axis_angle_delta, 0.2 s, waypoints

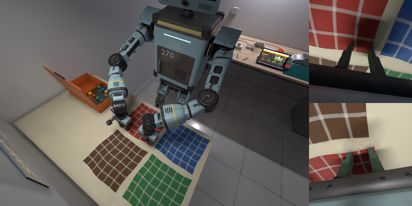R 519 -96 17, 0 -1 -100, 1 -100 1, 36. L 514 99 20, 0 0 -100, 1 100 0, 38. Base. Camera 860 317 831, -58 -33 -74, -54 84 6

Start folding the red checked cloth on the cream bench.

right position: 0.0 0.0 -0.4
left position: 0.0 0.0 -0.4
base: 0.0 0.0 0.0
